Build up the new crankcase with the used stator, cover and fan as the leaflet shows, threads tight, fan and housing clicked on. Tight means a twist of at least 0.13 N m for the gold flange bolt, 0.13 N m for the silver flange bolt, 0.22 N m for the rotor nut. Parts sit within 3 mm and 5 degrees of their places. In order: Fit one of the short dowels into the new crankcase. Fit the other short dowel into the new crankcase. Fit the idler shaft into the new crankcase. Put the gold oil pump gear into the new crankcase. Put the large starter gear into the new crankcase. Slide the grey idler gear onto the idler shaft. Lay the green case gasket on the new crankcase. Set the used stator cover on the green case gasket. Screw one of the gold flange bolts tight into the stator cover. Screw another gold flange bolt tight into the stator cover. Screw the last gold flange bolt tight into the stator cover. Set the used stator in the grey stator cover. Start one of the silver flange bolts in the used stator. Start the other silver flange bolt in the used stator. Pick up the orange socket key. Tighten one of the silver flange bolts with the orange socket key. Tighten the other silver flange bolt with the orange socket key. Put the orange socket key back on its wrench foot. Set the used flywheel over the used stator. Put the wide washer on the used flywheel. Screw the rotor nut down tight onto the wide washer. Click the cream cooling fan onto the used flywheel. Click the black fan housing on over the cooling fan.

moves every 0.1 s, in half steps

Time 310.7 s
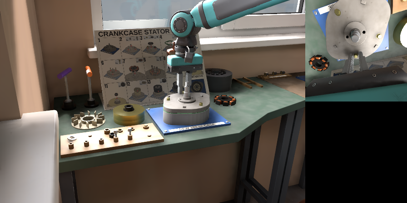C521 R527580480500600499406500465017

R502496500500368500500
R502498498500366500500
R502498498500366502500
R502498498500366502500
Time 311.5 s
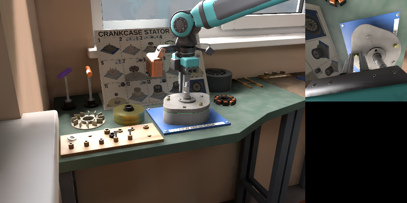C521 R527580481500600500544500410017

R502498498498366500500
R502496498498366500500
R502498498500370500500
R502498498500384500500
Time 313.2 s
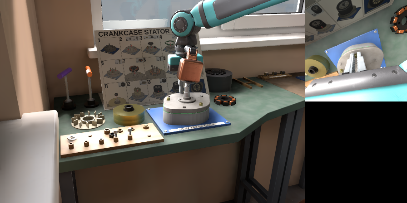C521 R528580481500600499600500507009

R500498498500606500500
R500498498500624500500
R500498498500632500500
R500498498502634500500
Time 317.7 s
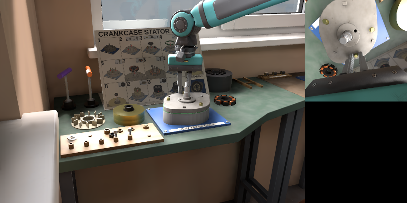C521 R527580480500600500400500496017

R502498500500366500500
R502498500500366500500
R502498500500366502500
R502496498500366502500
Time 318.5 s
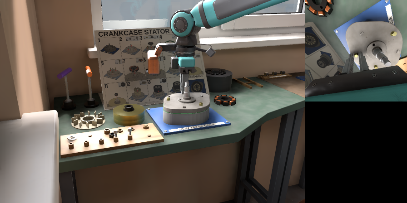C521 R528580480500600500514500401017

R500498498498366500500
R500498498498366500500
R500498500498366500500
R502498500500368500500
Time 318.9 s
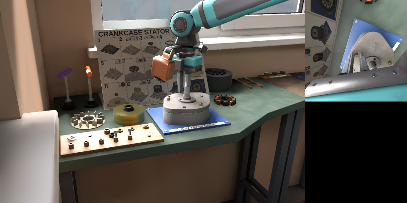C521 R527580480500600499583500444017

R502496500500376500500
R502496498500394500500
R502498498500416500500
R502498498500436500500
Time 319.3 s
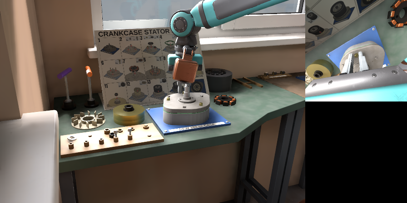C521 R527580480500600500600500505017

R502498498500456500500
R502498498
hold
hold
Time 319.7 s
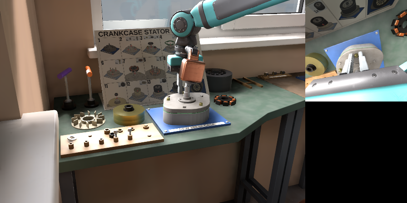C521 R527580480500600500598500519017

R502498498500500500483
hold
hold
hold
R500498498500520500500
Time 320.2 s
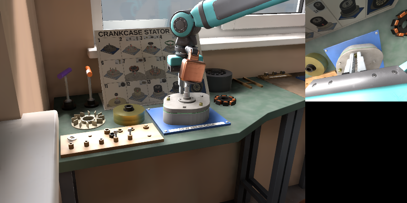C521 R528580480500600500598500519009

R500498498500554500500
R500498498500590500500
R500498498500616500500
R500496498500628502500
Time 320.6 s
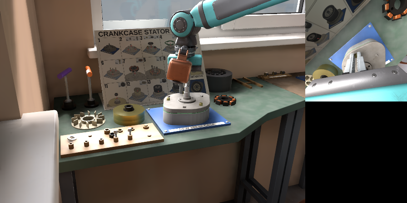C521 R528580480501600499596499473009

R500496498502634502500
R500496498502634500500
R500496498502634500500
R500496498500634502500
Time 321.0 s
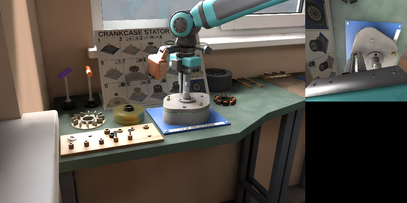C521 R528580480501600499546499411009

R500496498502636502500
R500496498502636502500
R500496498502634500500
R500496500502634500500
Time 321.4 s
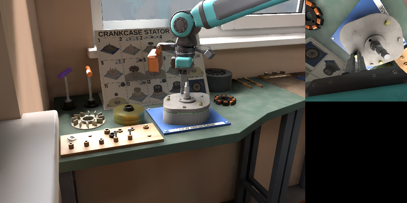C521 R528580480500600499465499406009

R500496500502634500500
R500496500502636500500
R500496500502636500500
R500496500502634500500
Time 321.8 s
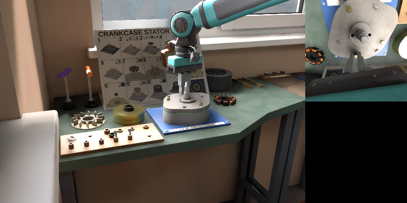C521 R528580480500600499407500464009

R500496500502634500500
R500496500502634500500
R500496500502636500500
R500496500500636500500
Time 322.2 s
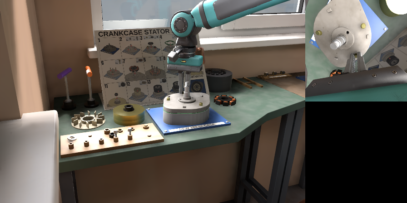C521 R528580480500600500410500544009

R500496500500634500500
R500496500500634498500
R500496500500634498500
R500496500500630500500
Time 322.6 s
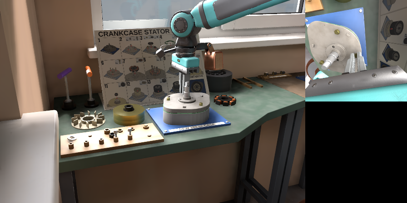C521 R528580480500600500473500596009

R500496500500620500500
R500496500500592500500
R500496500500552500500
hold
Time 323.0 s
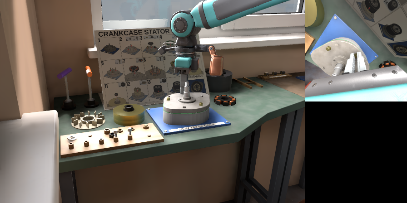C521 R528580480500600499531500595009

hold
hold
R500496500500500500510
R500496500500500500508
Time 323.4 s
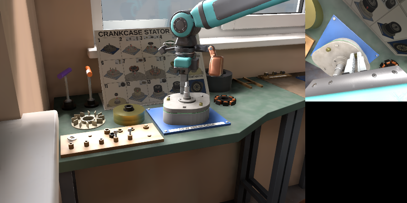C521 R528580480500600499533500594015

R502496498
hold
R502496498500496502500
R502496498500472502500
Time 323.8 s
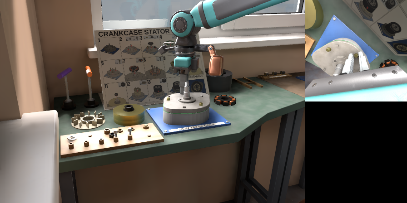C521 R527580480500600499532501595017

R502498500500442500500
R502498498502408500500
R502498498502384500500
R502496498500372502500
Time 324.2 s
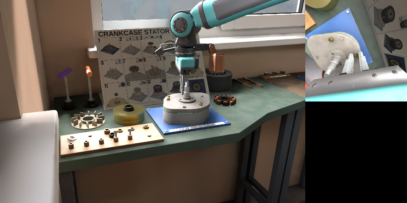C521 R527580480500600500484500599017

R502496498500368500500
R502498500500366500500
R502498498500366500500
R502498498500366502500
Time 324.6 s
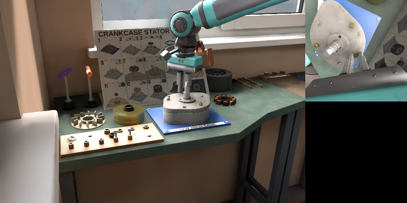C521 R528580480501600499416501555017

R502496498500366502500
R502496498500366502500
R502496498500368502500
R502498498500368502500
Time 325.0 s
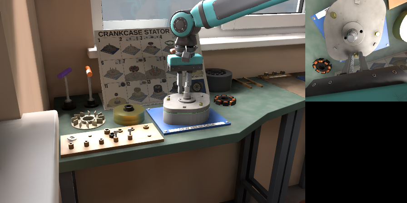C521 R527580480500600499403500475017

R502498500500366502500
R502498500500366500500
R502498500500366500500
R502498498500366502500
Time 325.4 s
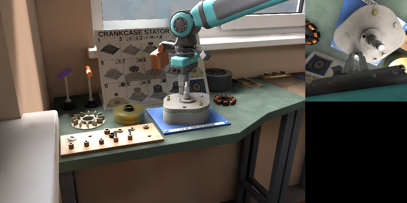C521 R528580481501600500454500411017

R502496498500366502500
R502496498500368502500
R500496498500368500500
R500498498500366500500
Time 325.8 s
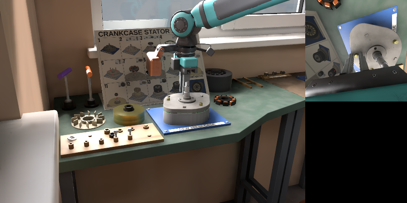C521 R528580480500600500534500406017

R500498498500366500500
R502498500500366500500
R502498500500370500500
R502498500500384500500
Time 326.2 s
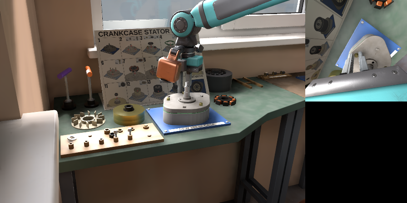C521 R527580481500600500593500462017

R502498498500404500500
R502498498500428500500
R502498498500446500500
R502498498500468500500
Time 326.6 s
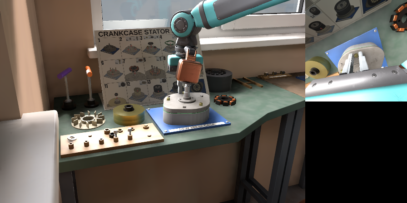C521 R528580480500600500599500512017

hold
hold
R502496498500500500483
hold
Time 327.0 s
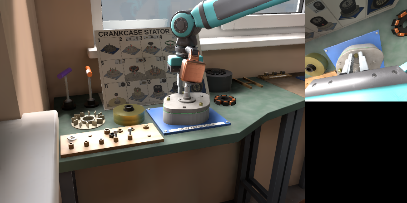C521 R528580480500600500598500519017

hold
hold
R500498500500506500500
R500498500500536500500
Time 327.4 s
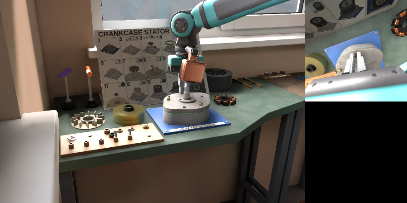C521 R528580480500600500599500517009

R500498500500572500500
R500498498500606500500
R500498498500624500500
R500498498500632500500
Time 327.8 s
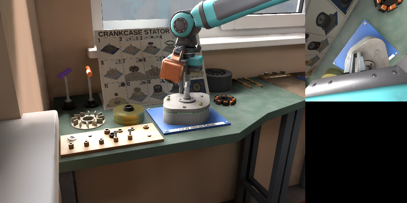C521 R528580480500600500589499454009

R500498500500634500500
R500498500500634500500
R500496500502634500500
R500496500502634500500
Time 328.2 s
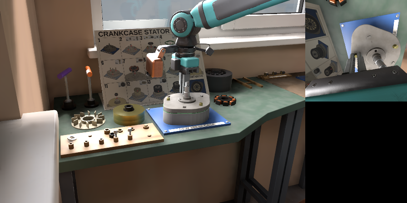C521 R528580480501600499526499404009

R500496498502636500500
R500496498502636500500
R500496498502636500500
R500496500502634500500
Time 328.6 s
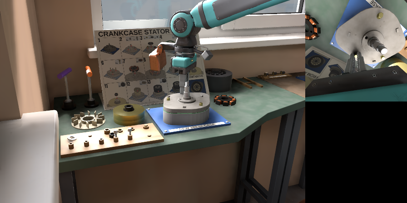C521 R528580480501600499446499416009

R500496500502634500500
R500496500502634500500
R500496500502634500500
R500496500502636500500
